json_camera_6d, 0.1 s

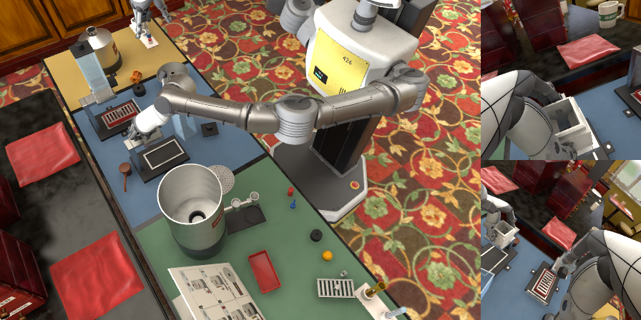R -276 -421 1071, 0 53 85, -79 52 -32, 71, tips 9 -10 133, 17 108 136, 7 47 85, -11 43 73. L -302 -99 1108, -17 27 95, 82 -49 29, 56, tips 13 -14 134, 26 -86 135, 7 -86 135, -11 -47 60. Base. Camera 1076, 0 -53 -85
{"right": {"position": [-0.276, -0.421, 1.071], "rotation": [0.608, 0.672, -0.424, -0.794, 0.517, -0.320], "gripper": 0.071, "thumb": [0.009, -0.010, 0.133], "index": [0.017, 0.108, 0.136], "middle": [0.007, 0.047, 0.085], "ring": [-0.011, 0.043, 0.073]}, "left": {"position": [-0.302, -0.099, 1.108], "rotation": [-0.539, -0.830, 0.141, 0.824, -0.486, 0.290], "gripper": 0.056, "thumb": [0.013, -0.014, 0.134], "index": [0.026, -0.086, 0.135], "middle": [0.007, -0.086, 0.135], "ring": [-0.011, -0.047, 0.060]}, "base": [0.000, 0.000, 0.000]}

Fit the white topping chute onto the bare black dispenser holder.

{"right": {"position": [-0.276, -0.421, 1.071], "rotation": [0.608, 0.671, -0.424, -0.794, 0.517, -0.320], "gripper": 0.068, "thumb": [0.010, -0.005, 0.134], "index": [0.016, 0.107, 0.136], "middle": [0.007, 0.047, 0.080], "ring": [-0.011, 0.043, 0.071]}, "left": {"position": [-0.302, -0.099, 1.108], "rotation": [-0.539, -0.830, 0.140, 0.824, -0.486, 0.290], "gripper": 0.041, "thumb": [0.011, -0.020, 0.133], "index": [0.026, -0.083, 0.135], "middle": [0.007, -0.082, 0.134], "ring": [-0.011, -0.046, 0.060]}, "base": [0.000, 0.000, 0.000]}
